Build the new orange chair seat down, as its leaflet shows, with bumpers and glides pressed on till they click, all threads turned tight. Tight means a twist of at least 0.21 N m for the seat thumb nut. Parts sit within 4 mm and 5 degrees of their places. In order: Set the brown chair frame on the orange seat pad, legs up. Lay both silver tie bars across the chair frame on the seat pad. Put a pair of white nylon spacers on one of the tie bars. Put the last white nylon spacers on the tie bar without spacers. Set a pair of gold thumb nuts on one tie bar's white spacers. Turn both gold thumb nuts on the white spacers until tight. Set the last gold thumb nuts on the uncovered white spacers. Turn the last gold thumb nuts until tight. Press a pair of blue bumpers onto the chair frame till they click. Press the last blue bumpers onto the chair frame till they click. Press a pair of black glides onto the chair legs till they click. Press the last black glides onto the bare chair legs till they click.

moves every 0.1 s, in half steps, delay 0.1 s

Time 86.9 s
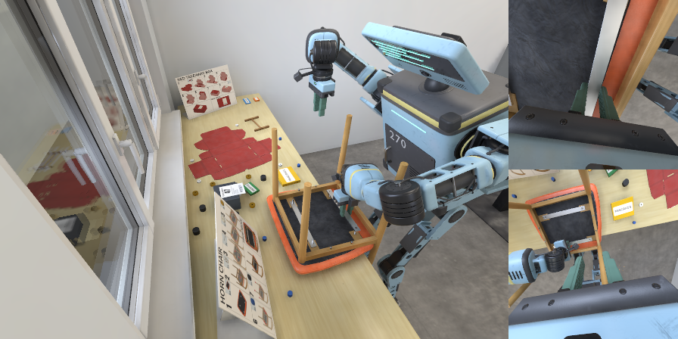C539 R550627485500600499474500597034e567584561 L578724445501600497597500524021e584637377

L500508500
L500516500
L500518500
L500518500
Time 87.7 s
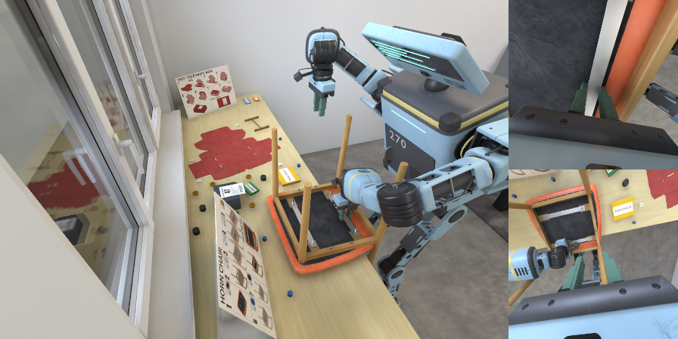C539 R551627485500600499474500597034e566584560 L578729445500600498597500523021e584640378

hold
L500502500497500500513
hold
hold
hold
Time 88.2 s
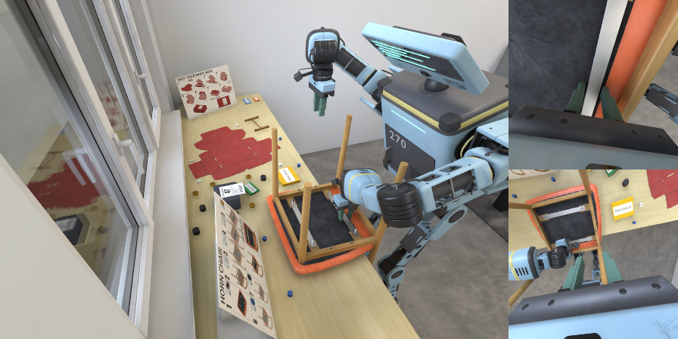C539 R551627485500600499474500597034e566584561 L578730445500600498597500524034e584640378

hold
hold
L500476500
L499452499
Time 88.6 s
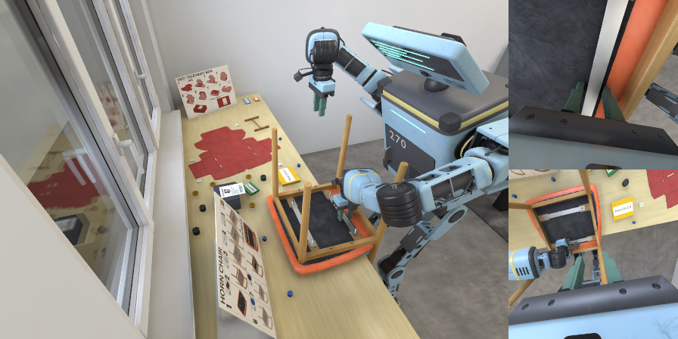C539 R550627485500600499474500597034e567584561 L578729445501600497597500524034e584640378

L496434496
L492426491501500499500
L483416481503502500500e512442465
L476410473504502502500e518436460
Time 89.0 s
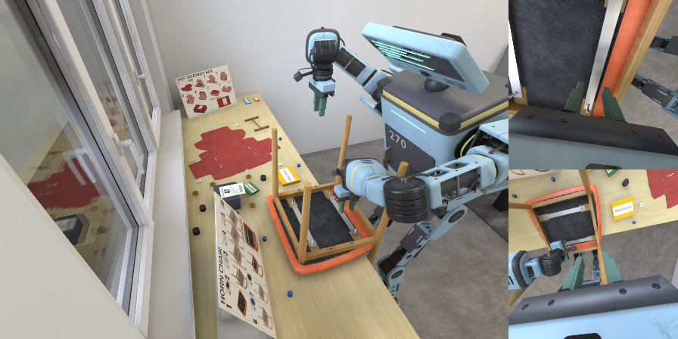C539 R551627485500600499474501597034e567584561 L577714444501600498597500523034e584632375

L483402481e519436467
L493396493501500499500e516438478
L497392500e515438487
L500394500e516440491
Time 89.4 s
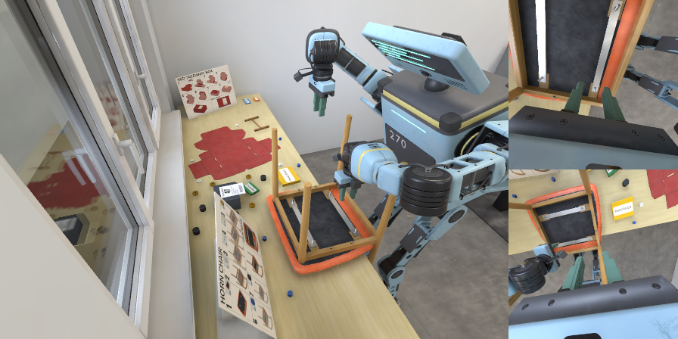C539 R550627485500600499474500597034e567584561 L574695440500600500597500523034e588618368

L500392500500500500500e519438491
L500396500
L499394501
L499394499500498500500
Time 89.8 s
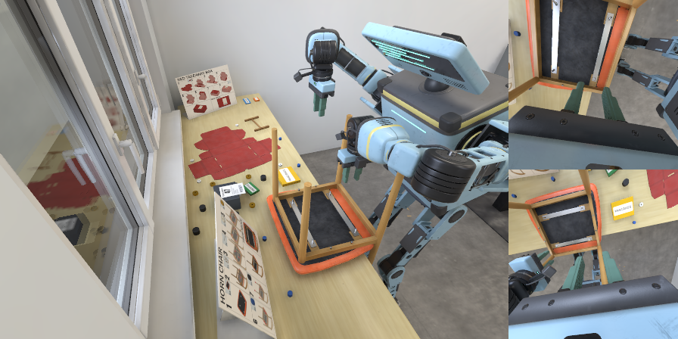C539 R550627485500600499474500597034e566584561 L574669440500600500597500523034e592605366

L499394496500494500500e524446497
L499394493499490499500e524444503
L497398487499482499500e526452499
Re504492499 L497406481500474500500e530456495
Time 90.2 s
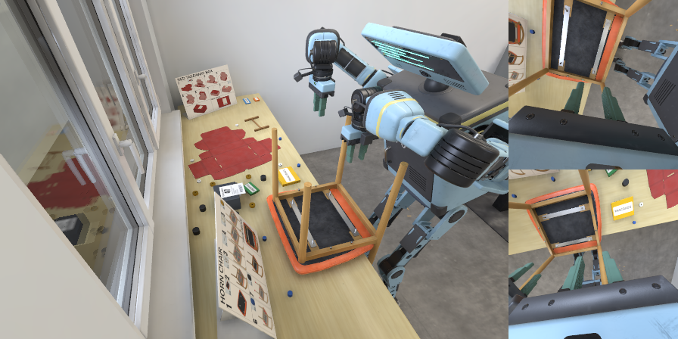C539 R551626485500600499474500597034e566584560 L574645439500600500596500528034e597594366

L497432476500468500500e528468489
L499460472500464500500e524482484
R500496500500500500500 L496474471500464500500e525482483
L496488471499462499500
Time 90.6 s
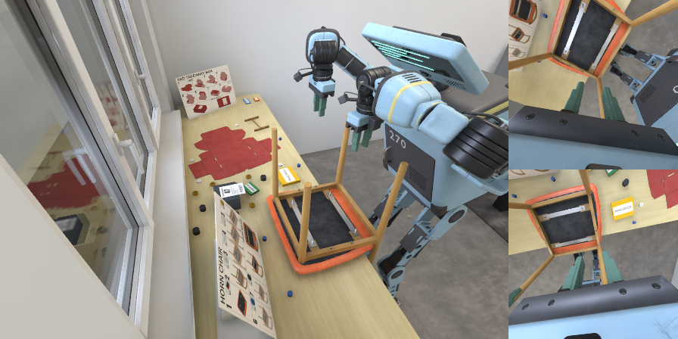C539 R550626485500600499474500597034e567583560 L574632434499600500586500551034e603586363

L497494473500462500500
L497494473500464500500
L499496472500464500500
L496496471500464500500
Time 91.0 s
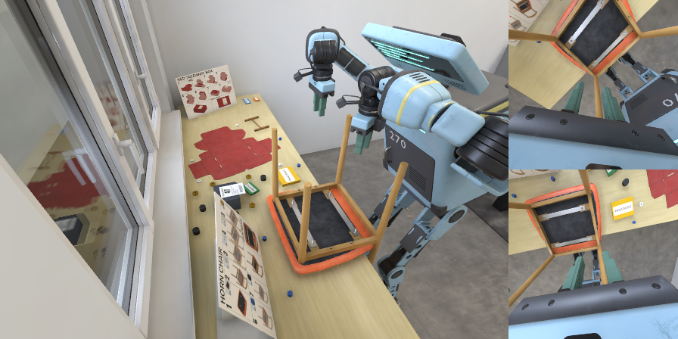C539 R551627485500600500474500597034e567583560 L573630428500600500568500573034e607585359

L496496471500464500500
L497496473500462500500e521490487
L499494472500462500500e523488487
L499494472499464499500
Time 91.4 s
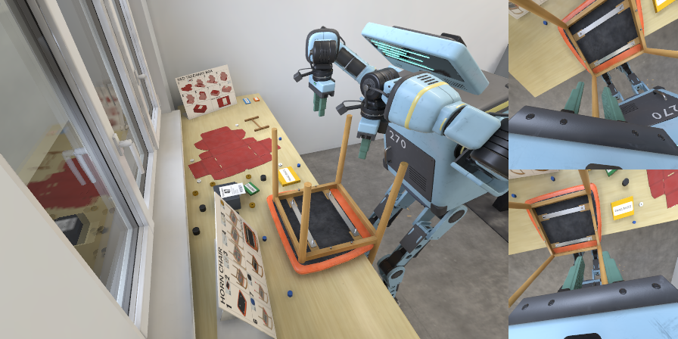C539 R550626485500600500474500597034e567583560 L573629421500600500545500589034e612584356

L499496472499464499500
L497494473500464500500
L497496473500464500500
L496496471499464501500
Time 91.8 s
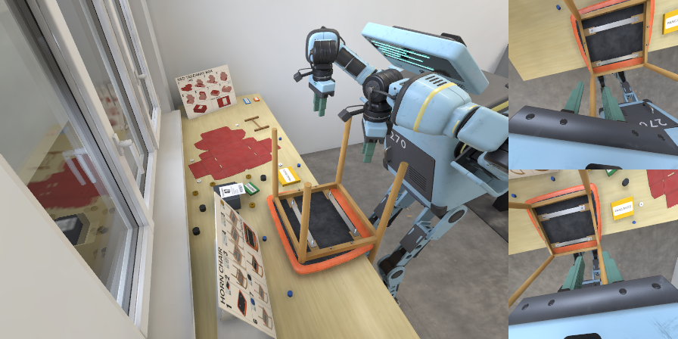C539 R550627485500600500474500597034e567583560 L572628415500600500519500598034e616583353

L496494471499464501500
L497494473500464500500e520492490
L499496474500464500500
L499496477500468500500
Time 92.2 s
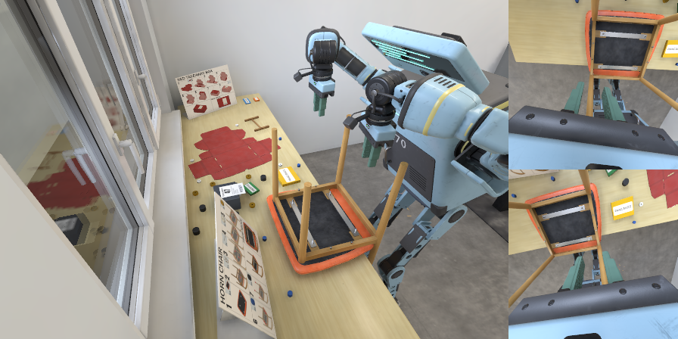C539 R551626485500600500474500597034e567583560 L572627409500600500491500600034e620582350

L500498482500476500500
L499498487500484500500
hold
hold
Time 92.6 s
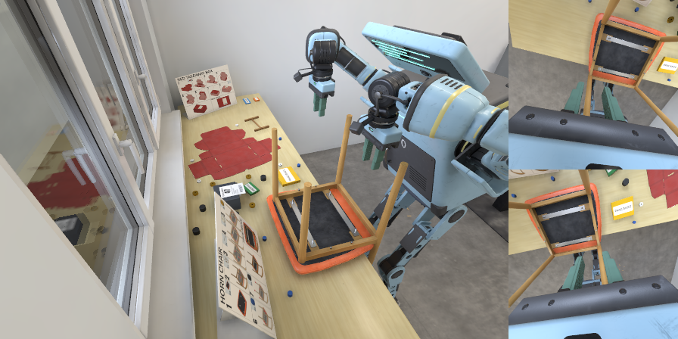C539 R551627485500600500474500597034e567583560 L572626406500600500475500597034e623582349

hold
B500499500
B500497500
B500494500
L499498501 B500491500
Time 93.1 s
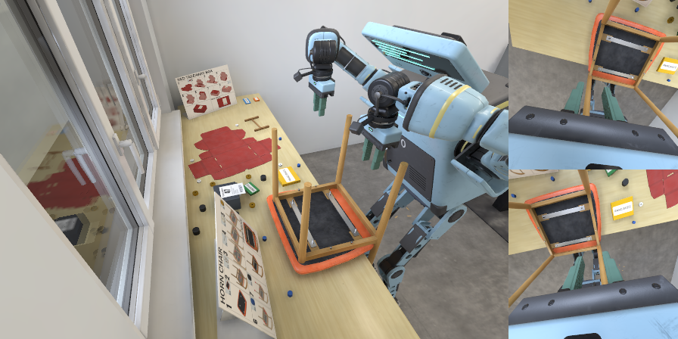C539 R550627486500600500474500597034e567583561 L572626406500600500475500597034e622582349

B500488500
B499485500
B499483500
L501500501 B499480500
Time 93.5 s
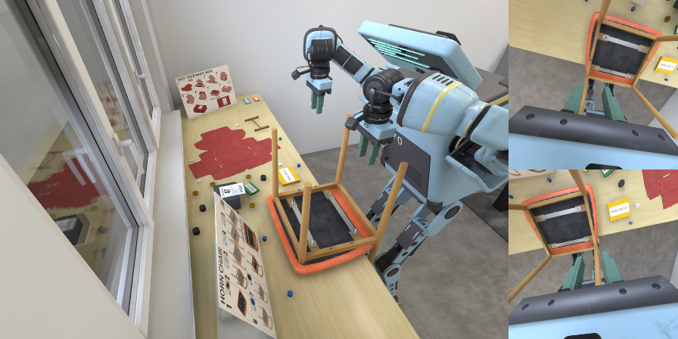C539 R549627491500600500474500597034e566583566 L570626412500600500475500597034e621582354

B500477500
R499500501 B500474500
B499472500
B499470500
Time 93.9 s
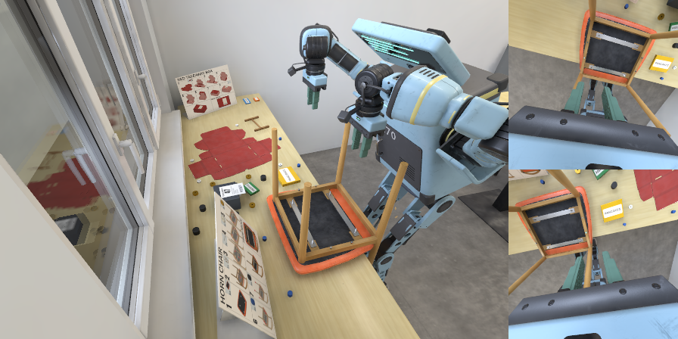C539 R546627501500600500474500597034e563583575 L568626422500600500475500597034e619582363

B499469500
B499467500
B499465500
B499464500
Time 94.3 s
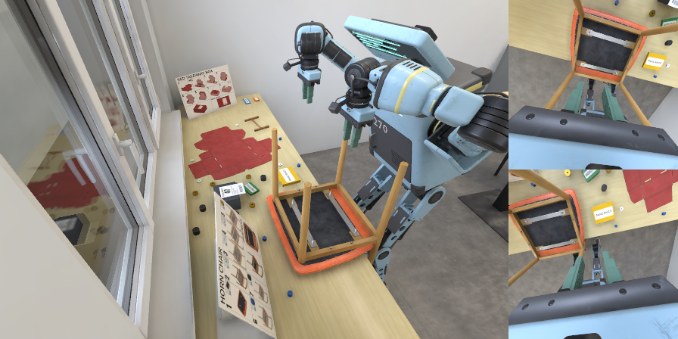C539 R544626515500600500474500597034e560583589 L565626435500600500475500597034e616582377

B499463500
B499462500
B499461500
B499461500
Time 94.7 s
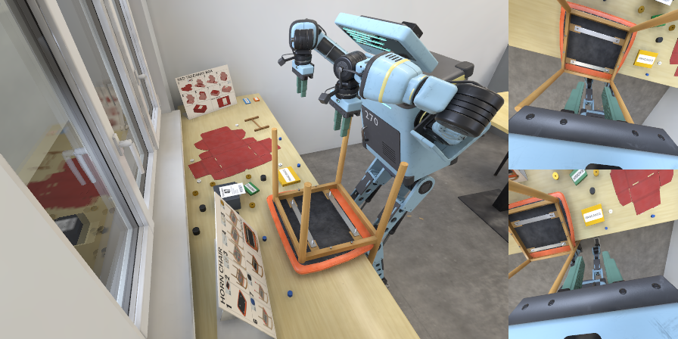C539 R540626531500600500474500597034e557583604 L561626452500600500475500597034e612582393

B499460500
B499461500
B499461500
B500462500
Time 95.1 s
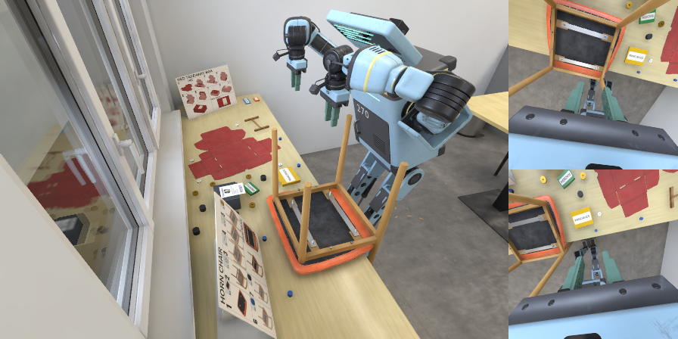C539 R536627548500600500474500597034e553583621 L557626469500600500475500597034e608582409

B500462500
B499463500
B499465500
B499467500
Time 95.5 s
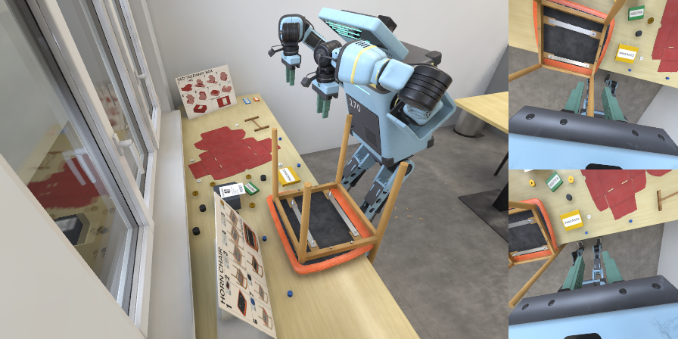C539 R532627564500600500474500597034e549583637 L553626485500600500475500597034e604582426

B499468500
B499470500
B499472500
B499474500
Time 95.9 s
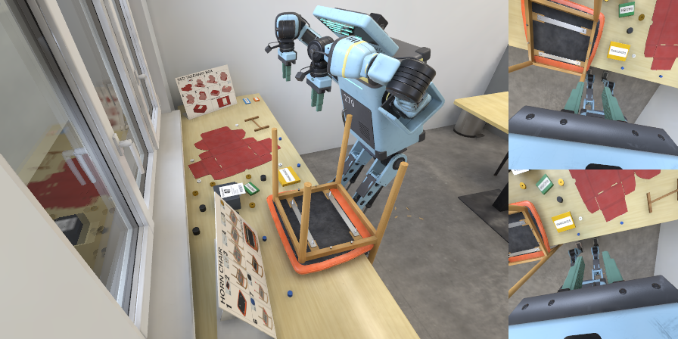C539 R529627578500600500474500597034e546583651 L550626498500600500475500597034e601582439

B500476500
B500479500
B500482500
B499484500
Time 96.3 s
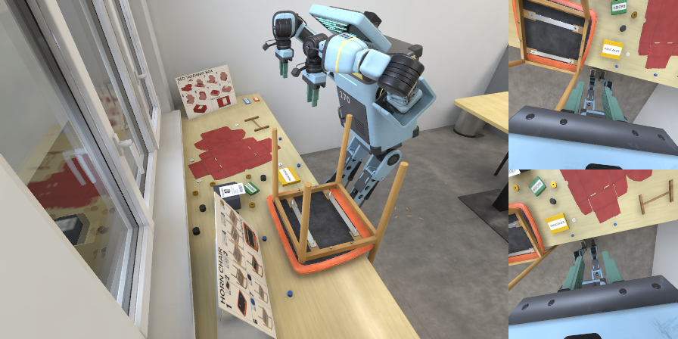C539 R526627587500600500474500597034e543583661 L547626508500600500475500597034e599582450

B499487500
B500490500
B500494500
B500497500
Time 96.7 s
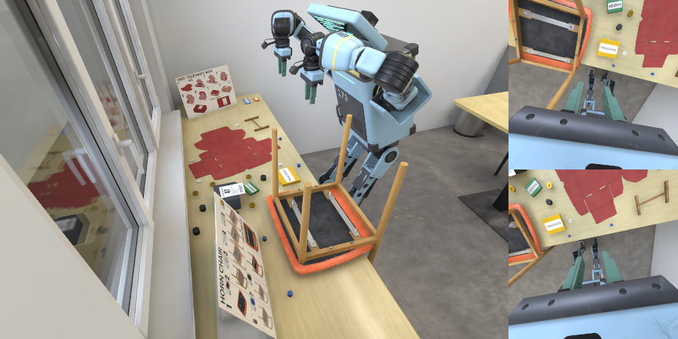C539 R525626593500600499474501597034e542583667 L546626513500600500475500597034e597582455

B502498497
B509496488
B518491475
B528486460
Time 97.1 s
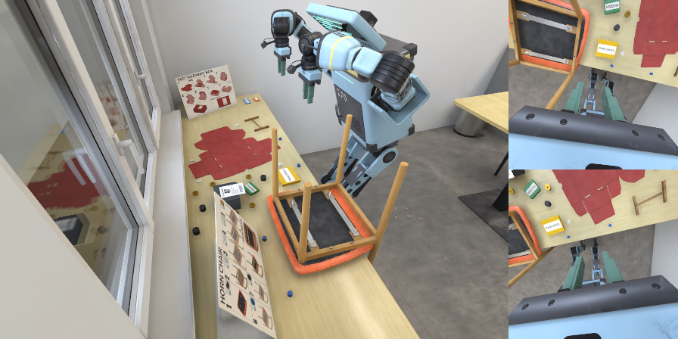C539 R525626594500600500476500597034e541583669 L545626514499600500476500597034e594582457

B537481448
B544478439
B549475432
B551474428
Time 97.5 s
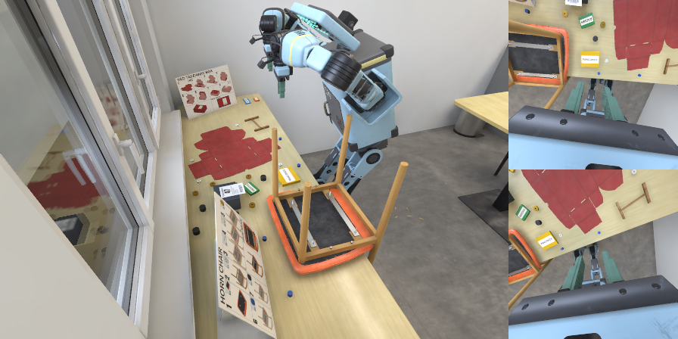C539 R509627617500600500493500600034e540583685 L515626535500600500494500600034e560582467

B551473427
B550474429
B546476434
B541479442
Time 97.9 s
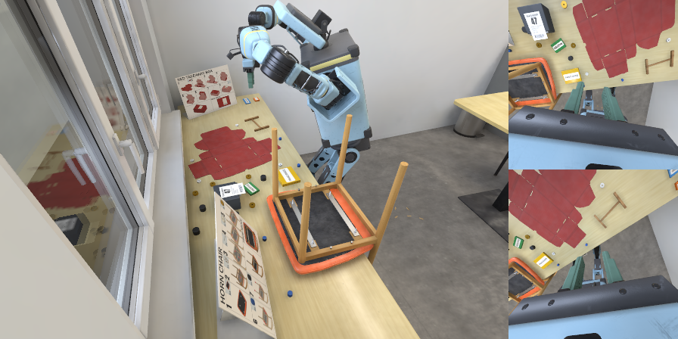C539 R496627649500600499515501599034e541583709 L484626568500600500516500599034e513582492

B534483452
B525488464
B515493478
B506497491
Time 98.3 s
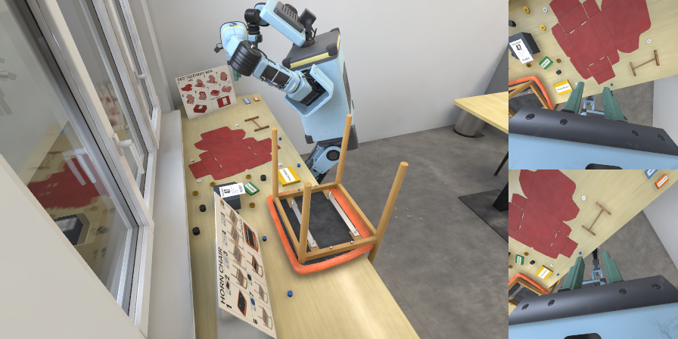C539 R492627671500600499528501596034e545583725 L469626592500600500529500596034e485582514

hold
hold
hold
hold
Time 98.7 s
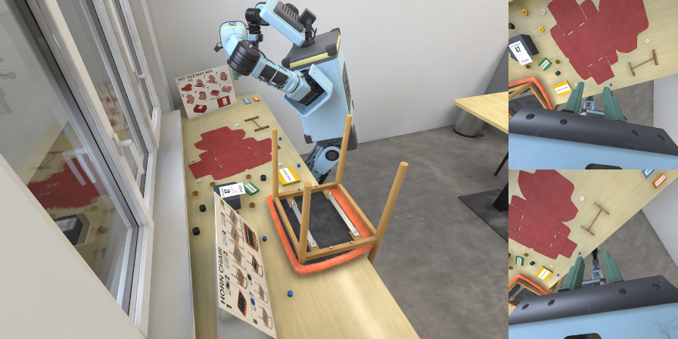C539 R493626671500600500529500596034e546583726 L469626592500600500529500596034e483582517

hold
hold
hold
R493516501500500500508 L489516488500500500508
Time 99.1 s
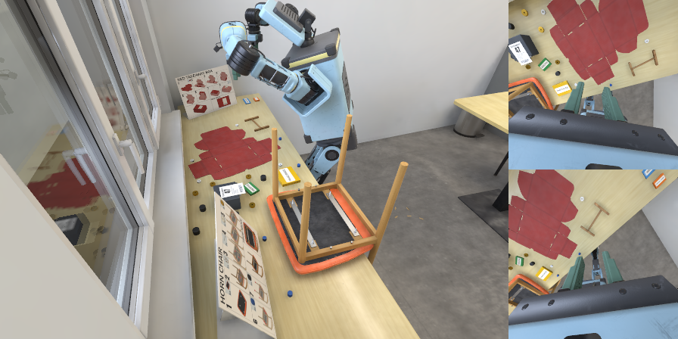C539 R493627671500600500529500596034e546583726 L469626592500600500529500596034e483582517

R483534502 L475536474
R474552501 L460554461
R469562501 L452564452
R466572504 L450572446
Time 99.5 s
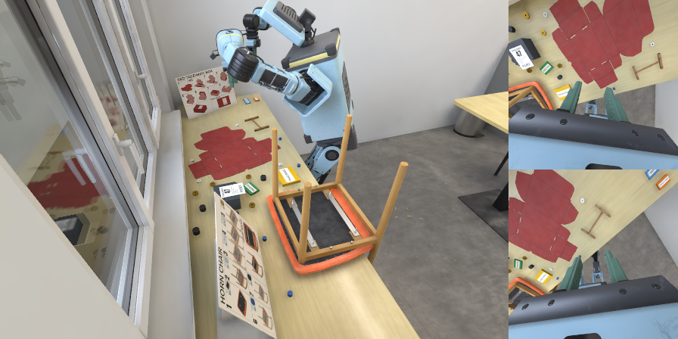C539 R488635671500600500529500596042e543586727 L463635586500600500529500596042e481587512

R464576505e473526497 L450572446e500542460
R463576503 L448572447e502540463
R463578503 L447572446e501542467
R463578503 L448574444e502542469
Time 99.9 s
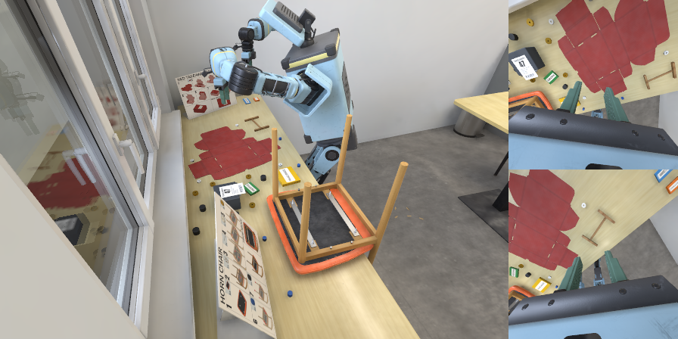C539 R481652672500600500529500596042e537592726 L451651574500600500529500596042e481597504

R461578505 L448574444e502540472
R464580505 L448576444e500538476
R464574505501502501500 L447570446
R464578505 L447572446
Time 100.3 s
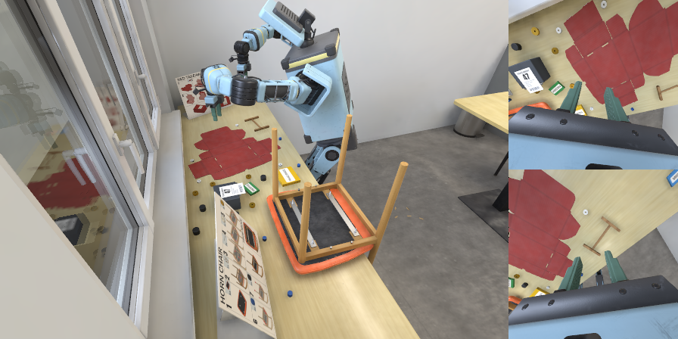C539 R472669673500600500529500596042e530600725 L440667562500600500529500596042e481605498

R461574505 L447570446
R463578503e471536483 L448576444
R463578503 L448574447
R463576503 L448572447
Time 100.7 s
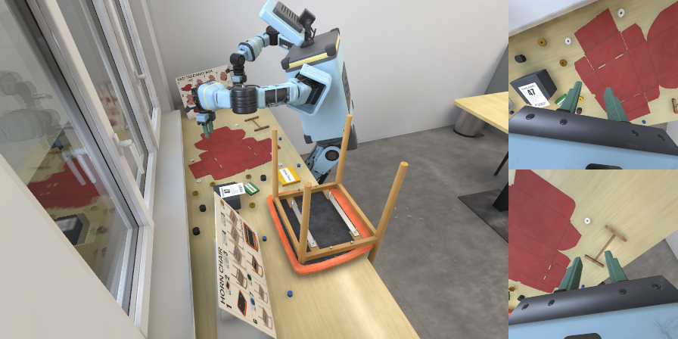C539 R464685673500600500529500596042e523609722 L428683550500600501529499596042e481613495

R464582505 L450578446
R464576505 L447572446
R469576504e475542474 L448572447
R474574504 L453574450
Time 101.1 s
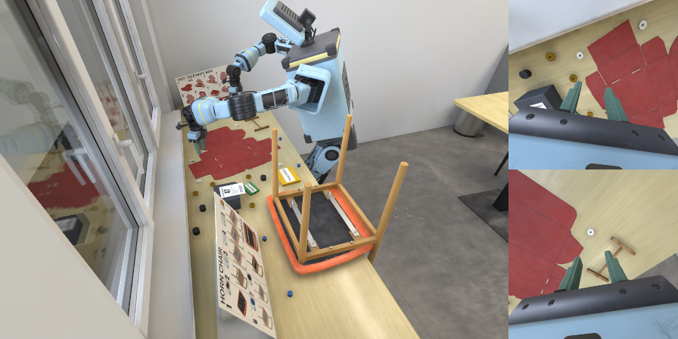C539 R456703674500600500529500596042e517619717 L417699538500600500529499596042e479621497

R480570502 L460576458
R487564501 L469576471e481538527
R493558501 L481572485e483534529
R499546501 L491558492
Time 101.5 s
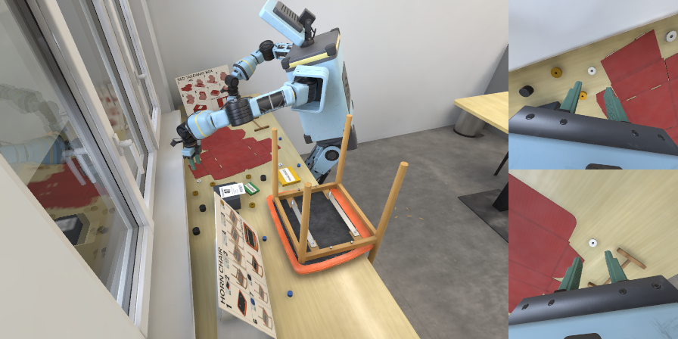C539 R453718674500600500529500596042e513629712 L409716530500600500529499596042e475629502

R499528501 L496540498
R500516500 L501524499
hold
hold
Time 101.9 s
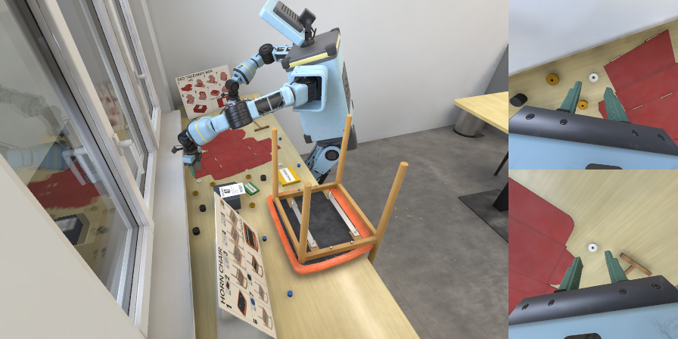C539 R452723675500600500529500596042e512633710 L408724529500600500529500596042e473635505

R501500499
R501504499 L500504500
R500516500 L500522503
R501532499 L500542503499502499500
R503542497 L500554503
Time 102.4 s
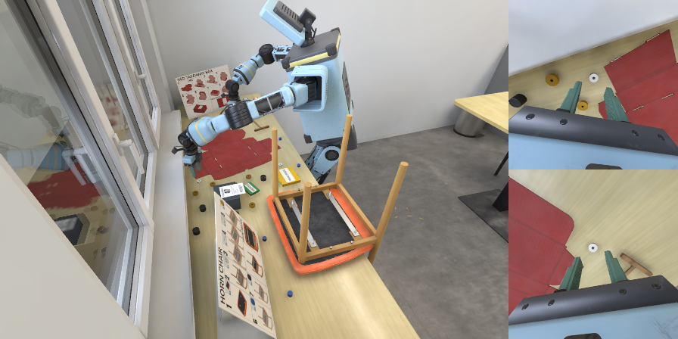C539 R452725675500600500529500596042e512634710 L408725529500600500529500596042e473636506

R501546499e492522485 L500552503
R501542499e492522485 L500544500
R501538499 L500534500
R500532500 L501520499
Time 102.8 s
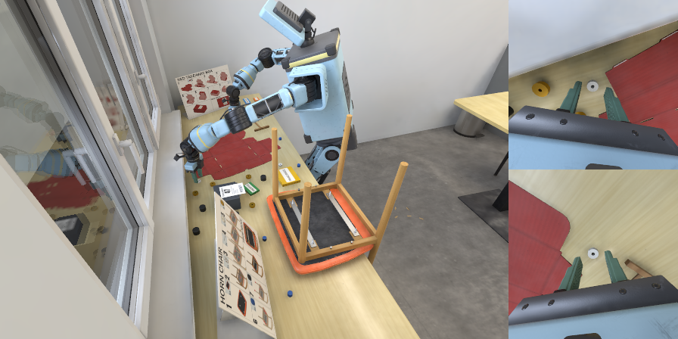C539 R453734674500600500529500596042e511640707 L408736530501600500530500595042e472643511

R500524500 L500506500
R500514500
R500504500
hold
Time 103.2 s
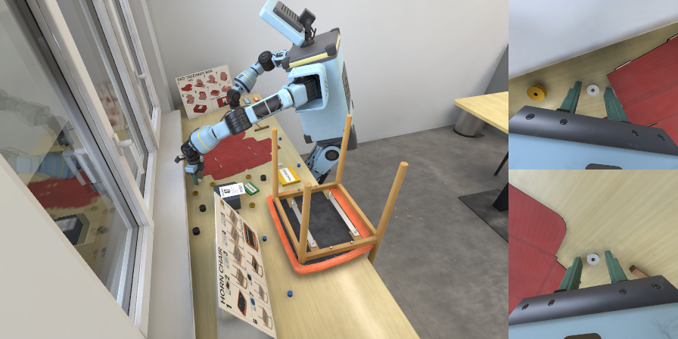C539 R453740674500600500529500596042e511644706 L408739529500600500530500595042e472644511

R500500500501500499500
hold
hold
hold
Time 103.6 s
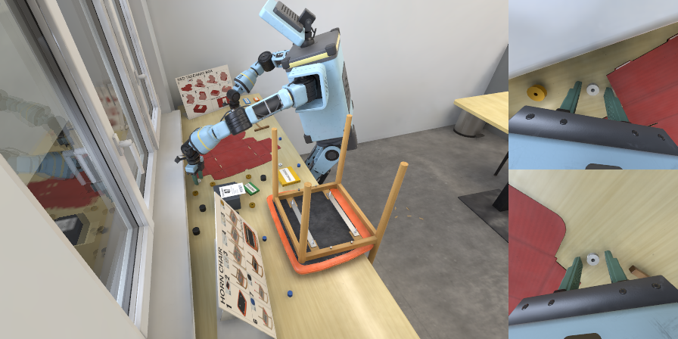C539 R453740674500600500529500596042e510644706 L408739529500600500530500595042e472644511

hold
hold
R501498499
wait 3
R499504501499500501460 L500502500499498501460
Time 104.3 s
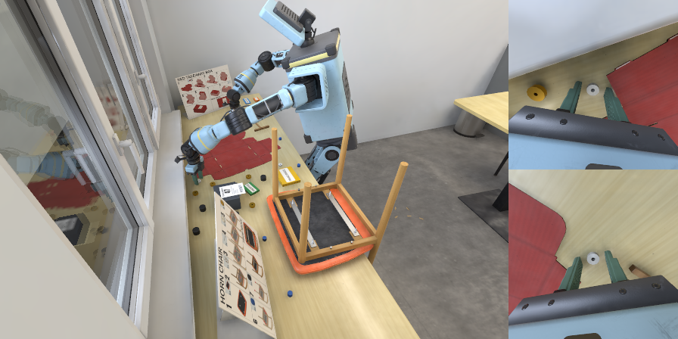C539 R453739674500600500529500596042e511643706 L408739529500600500530500595042e472644511

R499506501499502501460 L499504499499498501460
R500504500500502500465 L499504499500500500460
L500502500
R500502500
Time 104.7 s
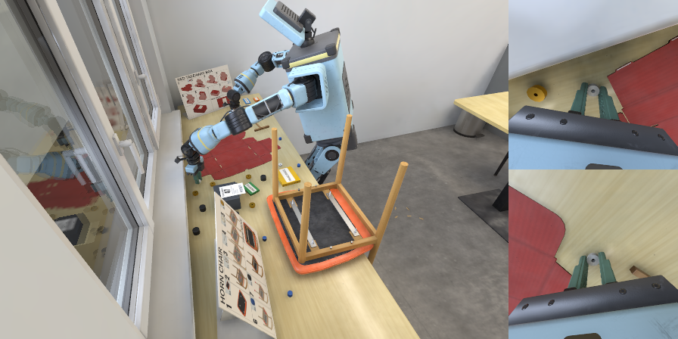C539 R453740674500600500530500595020e511644706 L408739529500600500529501596021e472645512

hold
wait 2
R500482500 L500478500
R500460500 L500452500e503462479
R499442501 L499432501e506448476
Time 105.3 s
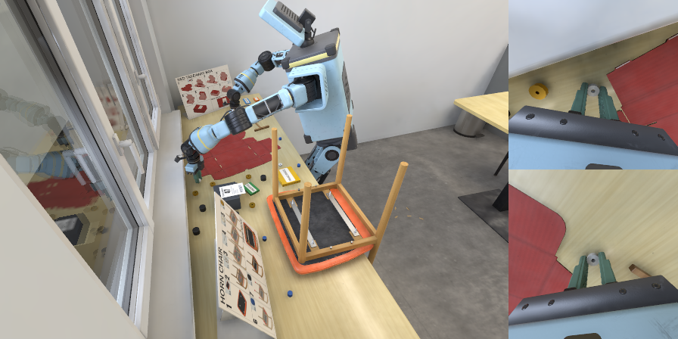C539 R453738674500600500530500595020e511643706 L408736529500600499529501596021e472644511

R501440501500500500500 L503426500
R499430499e503452516 L500414500
R501426499e505448514 L503406503
R501414499 L519404518
